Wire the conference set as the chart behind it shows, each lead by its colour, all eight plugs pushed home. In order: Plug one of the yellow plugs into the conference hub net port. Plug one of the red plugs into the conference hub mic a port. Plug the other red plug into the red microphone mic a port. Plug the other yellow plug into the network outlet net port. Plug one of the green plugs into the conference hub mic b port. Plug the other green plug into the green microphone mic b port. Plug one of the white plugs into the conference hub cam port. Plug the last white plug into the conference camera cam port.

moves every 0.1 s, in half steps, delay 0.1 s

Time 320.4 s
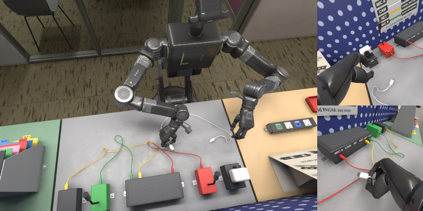C563 R523747309517591463408502462000t518537605i520552607m506545563r490542556l478541551e464690356 L601715322476596483499517599023t517453622i521415626m503415625r491467567l481466560e674700399

R464496465495540497500e515490493 L427558462496538489500
R465500458495540497500e520482490 L427556464493540487500
R467504452495538497500e524488489 L427556464496538489500
R482516446497526497500 L438550470496534491500
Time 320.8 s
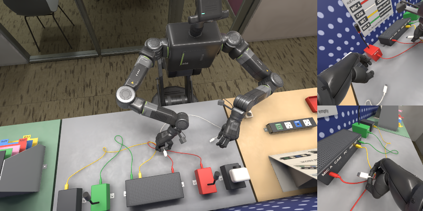C563 R515747301509590458401504488000t518537605i520552607m506545563r490542556l478541551e466688354 L587727315480597486526519595023t517453622i521415626m503415625r491467567l481466560e666705391

R497526447 L452538475496526493500
R503520467500504500500 L473520487497514497500
hold
R500496500
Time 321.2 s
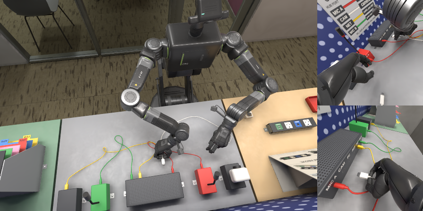C563 R514752292506590457400505497000t518537605i520552607m506545563r490542556l478541551e472690352 L579734310483598488541518589023t517453622i521415626m503415625r491467567l481466560e659708385

hold
hold
R500498502
hold
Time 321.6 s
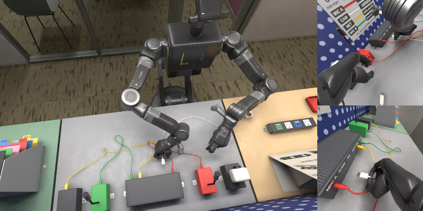C563 R514751292505590456400504497000t518537605i520552607m506545563r490542556l478541551e472690352 L579734311482598488541518589023t517453622i521415626m503415625r491467567l481466560e659708385

R502498502 L502498502
R502498502 L502498502
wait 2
L500498502
hold
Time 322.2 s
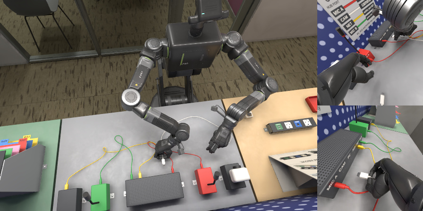C563 R514752292505590456400504497000t518537605i520552607m506545563r490542556l478541551e472690352 L579734310482598488541518589023t517453622i521415626m503415625r491467567l481466560e659708386

R501496496
R503496485498498500500
R505496474498498502500
R504496471
R504496469498500502500
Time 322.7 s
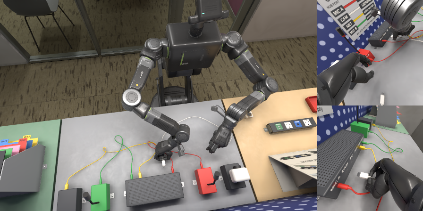C563 R515752289505590456400504496000t518537605i520552607m506545563r490542556l478541551e474690352 L579734310482598488541518589023t517453622i521415626m503415625r491467567l481466560e659708386

R502496469497500503500
R503496477
hold
hold
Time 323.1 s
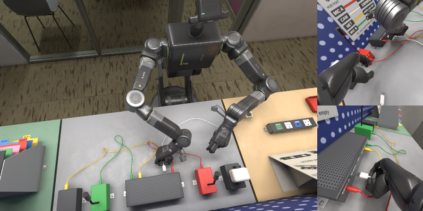C563 R515751283504589455400502496000t518537605i520552607m506545563r490542556l478541551e478690350 L579734310482598488541518589023t517453622i521415626m503415625r491467567l481466560e659708386

hold
hold
hold
R500500498498500502500
R501500494
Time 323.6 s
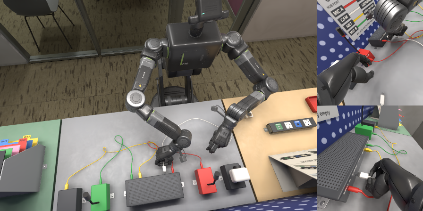C563 R515751283504589455400502496000t518537605i520552607m506545563r490542556l478541551e478690350 L579734310482598488541518589023t517453622i521415626m503415625r491467567l481466560e659708386

R500500492498500502500
R501498494
R501498496
R501496496
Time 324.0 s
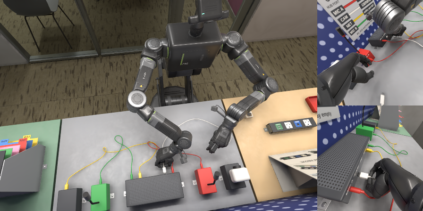C563 R515752281502589454400501496000t518537605i520552607m506545563r490542556l478541551e479690350 L579734310482598488541518589023t517453622i521415626m503415625r491467567l481466560e659708386

R501496496
R501496496
hold
hold
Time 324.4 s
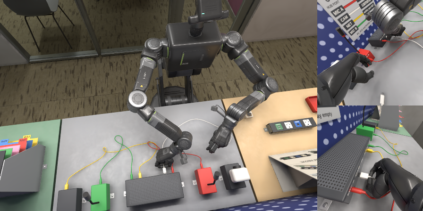C563 R516751280502589454400501496000t517537605i520552607m506545563r490542556l478541551e480690350 L579734311482598488541518589023t517453622i521415626m503415625r491467567l481466560e659708386

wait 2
R502496498
R502498498
R502500498
R502498498
R501496496
hold
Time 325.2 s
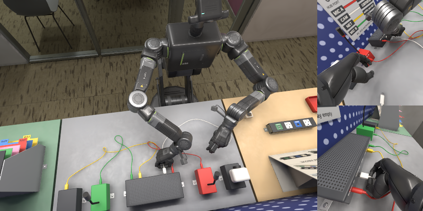C563 R516752280502589454400501496000t517537605i520553607m506545563r490542556l478541551e481691350 L579734311482598488541518589023t517453622i521415626m503415625r491467567l481466560e659708386

hold
hold
R503498495
R503498493
R502496491
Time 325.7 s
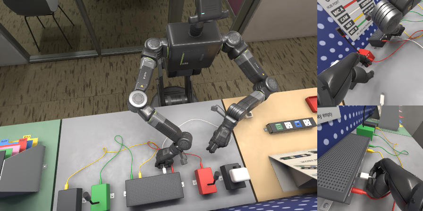C563 R515751280502589454400501496000t517538605i520553607m506545563r490542556l478541551e481691350 L579734311482598488541518589023t517453622i521415626m503415625r491467567l481466560e659708386

R502496491
R504496491
R504496491
hold
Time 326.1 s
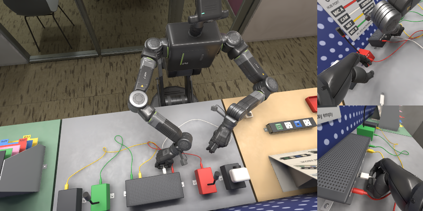C563 R515752279502589454400501496000t516538605i520553607m506545563r490542556l478541551e481691350 L579734311482598488541518589023t517453622i521415626m503415625r491467567l481466560e659708386

hold
R504496491
R504496489
hold
R506496489
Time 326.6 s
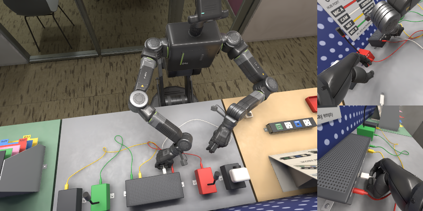C563 R516751279502589454400501496000t516538604i520553607m506545563r490542556l478541551e482691350 L579734311482598488541518589023t517453622i521415626m503415625r491467567l481466560e659708386

hold
R505496493
hold
hold
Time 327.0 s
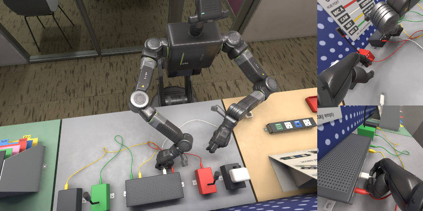C563 R516752278502589454400501496000t516538604i520553607m506545563r490542556l478541551e482691349 L579734311482598488541518589023t517453622i521415626m503415625r491467567l481466560e659708386

R504496491
R504496489
hold
R503494487
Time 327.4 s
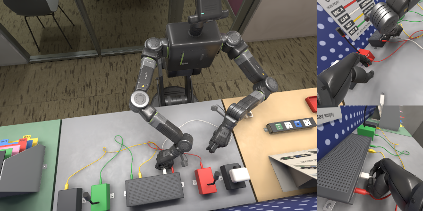C563 R516752278502589454400501496000t516538604i519553607m506545563r490542556l478541551e483691349 L579734311482598488541518589023t517453622i521415626m503415625r491467567l481466560e659708386

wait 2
R502496491
R503496495
R502496498
R500498502
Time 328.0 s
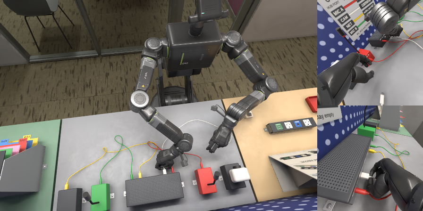C563 R516751278502589454400501496000t516538604i519553607m506545563r490542556l478541551e483691349 L579734311482598488541518589023t517453622i521415626m503415625r491467567l481466560e659708386

R499498504
R499498506
R499496506
Rt502507497i501491495r500501499
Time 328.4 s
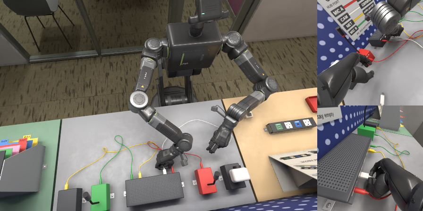C563 R516752278503589454400501496000t517538605i520553607m506545563r490542556l478541551e482691349 L579734310482598488541518590023t517453622i521415626m503415625r491467567l481466560e659708386

Rt501504499i501494498m500500499
Rt501503499i500495498
Rt500505498i498494497
Rt500505498
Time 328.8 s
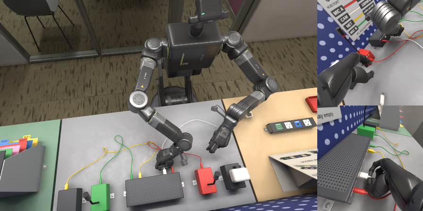C563 R516751279503589454400501496000t518537606i521553608m506545562r490543556l478541551e481691349 L579734310482598488541518589023t517453622i521415626m503415625r491467567l481466560e659708386

Li500499500
Lt499506502i499496500m501505499
Lt498523505i497490500m501521490r500499500
Lt498544504i496487499m501535472r499497499l500499500
